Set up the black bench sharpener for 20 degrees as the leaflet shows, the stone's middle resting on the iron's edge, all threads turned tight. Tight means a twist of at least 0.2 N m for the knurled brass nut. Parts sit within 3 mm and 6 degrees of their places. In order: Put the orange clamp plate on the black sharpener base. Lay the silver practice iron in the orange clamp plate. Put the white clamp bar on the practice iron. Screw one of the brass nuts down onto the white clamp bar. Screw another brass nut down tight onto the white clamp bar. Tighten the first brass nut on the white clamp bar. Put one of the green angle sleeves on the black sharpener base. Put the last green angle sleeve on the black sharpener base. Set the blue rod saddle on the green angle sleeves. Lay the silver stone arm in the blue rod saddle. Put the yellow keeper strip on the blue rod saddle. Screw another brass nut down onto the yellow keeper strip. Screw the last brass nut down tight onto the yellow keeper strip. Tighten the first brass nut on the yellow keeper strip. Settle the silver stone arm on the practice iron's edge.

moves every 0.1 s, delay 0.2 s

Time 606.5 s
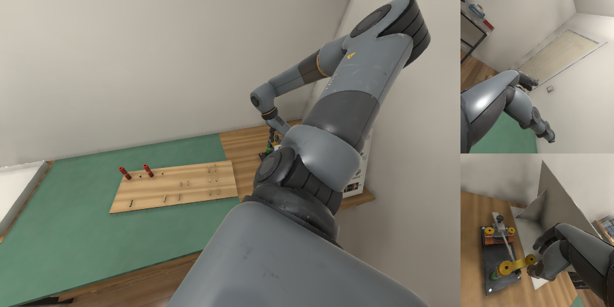C547 R555621375500600500586500449035t517521623i526572624m506572624r487540567e566518328 L373535227472502596595489528096t517513622i529394623m506393625r482393621e449554113 E443548

R500508500
R500505500
R500503500
hold
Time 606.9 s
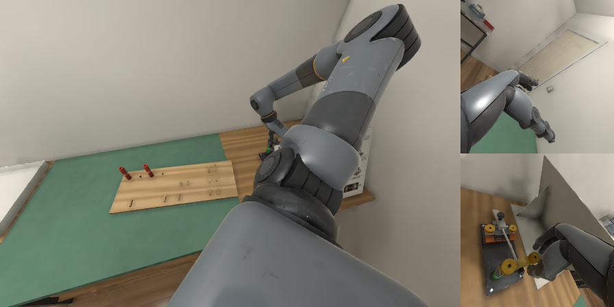C547 R554624375500600500586500449036t517521624i526573624m506573625r487540567e566520330 L373535227472502596595489528096t517513622i529394623m506393625r482393621e449554113 E443548

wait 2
R501500499
R501501499
hold
R500501500
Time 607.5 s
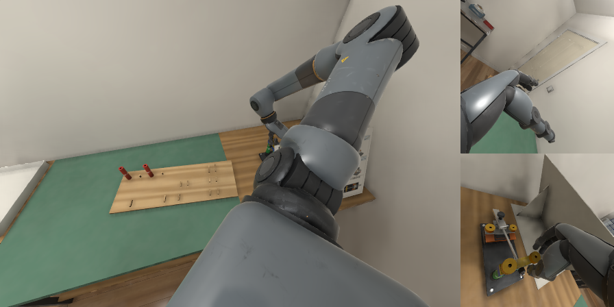C547 R555625375500600500586500449036t517521624i526573624m506573625r487541567e566521330 L373535227472502596595489528096t517513622i529394623m506393625r482393621e449554113 E443548

hold
hold
hold
Rt500506500i500496500m500495500
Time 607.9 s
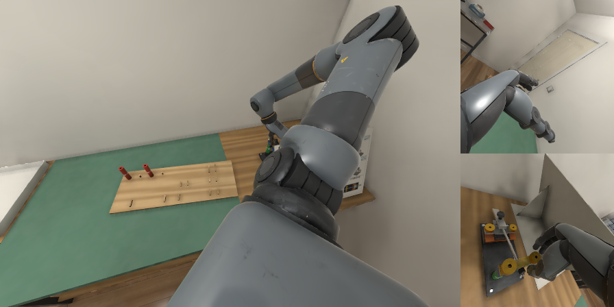C547 R555625375500600500586500449036t517521624i526573624m506573625r487541567e566521331 L373535227472502596595489528096t517513622i529394623m506393625r482393621e449554113 E443548

hold
Ri500496500m500494500
Rt500505500i500496500m500494500
Ri500496500m500494500
Rt500504500i500496500m500494500
